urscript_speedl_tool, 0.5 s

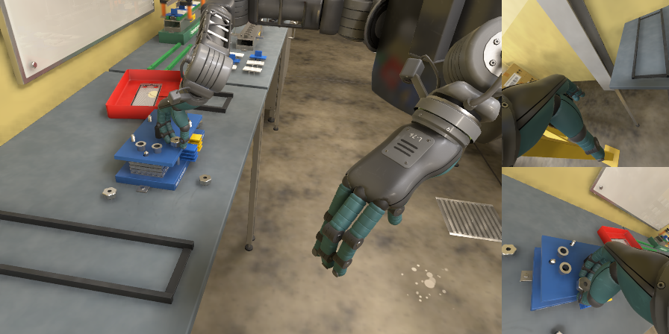R -149 446 758, 1 100 0, -72 1 70, 25, tips 12 24 124, 24 64 124, 6 64 125, -10 43 56. L 146 305 325, 0 100 0, 85 0 53, 96, tips 15 12 123, 21 -106 124, 4 -106 125, -12 -107 122. Base. Camera 533, 3 56 83, 100 -5 0

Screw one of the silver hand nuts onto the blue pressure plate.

speedl(in_tool([0.000, -0.001, 0.002, 0.01, 0.00, -1.97]), a=5) # right
rq_move(161) # right
set_thumb([0.004, -0.004, 0.000]) # right
set_index([0.000, 0.010, 0.001]) # right
set_middle([0.000, 0.015, 0.000]) # right
set_ring([0.000, -0.007, 0.018]) # right
speedl(in_tool([0.000, 0.000, 0.000, 0.00, 0.00, 0.00]), a=5) # left
rq_move(0) # left
set_thumb([0.000, 0.000, 0.000]) # left
set_index([0.000, 0.000, 0.000]) # left
set_middle([0.000, 0.000, 0.000]) # left
set_ring([0.000, 0.000, 0.000]) # left
set_base([0.000, 0.000, 0.000])
